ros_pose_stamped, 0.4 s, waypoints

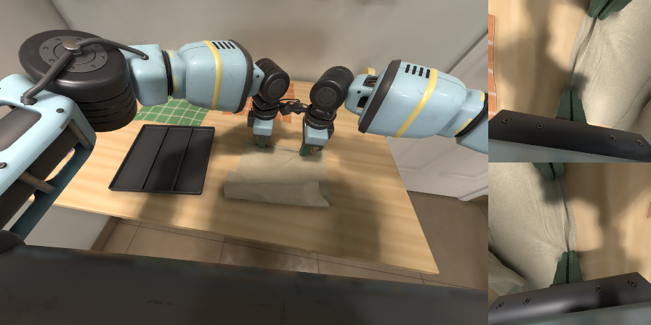R 556 -147 13, 0 0 -100, 100 -9 0, 2. L 576 -18 13, 0 -1 -100, -100 9 0, 2. Base. Head 5 55. Camera 207 7 430, 57 5 -82, 9 -100 0
right_pose: {position: {x: 0.5558, y: -0.1468, z: 0.0132}, orientation: {x: 0.738, y: 0.675, z: 0.001, w: 0.001}}
right_gripper: {position: 0.0018}
left_pose: {position: {x: 0.5764, y: -0.0180, z: 0.0132}, orientation: {x: 0.674, y: -0.739, z: 0.004, w: 0.005}}
left_gripper: {position: 0.0017}
base: {forward: 0.0000, left: 0.0000, turn_left: 0.000}
head: {pan: 0.087, tilt: 0.961}

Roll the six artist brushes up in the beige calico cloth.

right_pose: {position: {x: 0.5700, y: -0.1490, z: 0.0242}, orientation: {x: 0.738, y: 0.674, z: -0.003, w: 0.004}}
right_gripper: {position: 0.0000}
left_pose: {position: {x: 0.5952, y: -0.0191, z: 0.0206}, orientation: {x: 0.672, y: -0.740, z: 0.001, w: 0.007}}
left_gripper: {position: 0.0000}
